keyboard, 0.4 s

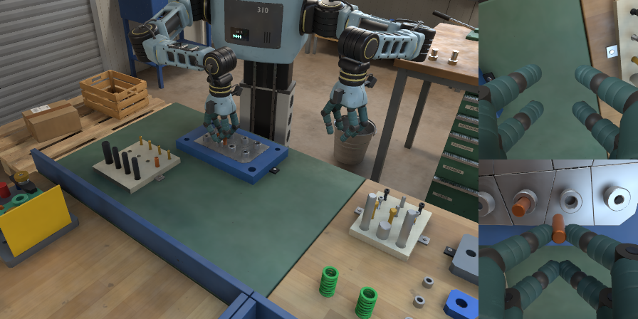R -48 593 970, -1 100 0, 80 0 -61, 7, tips 19 -11 130, 19 12 131, -19 6 131, -19 -5 131. L 263 503 848, 0 100 0, 59 0 -81, 27, tips 18 21 131, 19 -22 131, -19 -21 131, -19 21 131. Base. Camera 1570, 0 57 82, 100 -1 0

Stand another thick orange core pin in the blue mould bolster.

R> d10 f1 w3 x7
